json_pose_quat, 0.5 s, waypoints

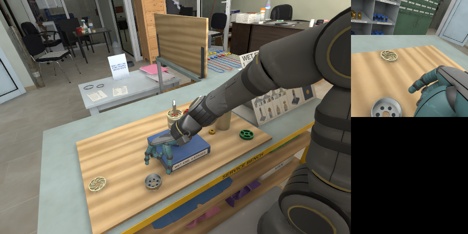R 374 183 852, -21 37 -91, 86 51 0, 44, tips 13 1 105, 12 78 105, 6 37 62. Base. Camera 7 295 1273, 74 -37 -56, -49 -87 -7
{"arm": {"position": [0.374, 0.183, 0.852], "rotation": [0.188, -0.485, -0.847, -0.108], "gripper": 0.044, "thumb": [0.013, 0.001, 0.105], "index": [0.012, 0.078, 0.105], "middle": [0.006, 0.037, 0.062]}, "base": [0.000, 0.000, 0.000]}

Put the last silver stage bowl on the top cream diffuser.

{"arm": {"position": [0.371, 0.205, 0.808], "index": [0.013, 0.078, 0.105]}}
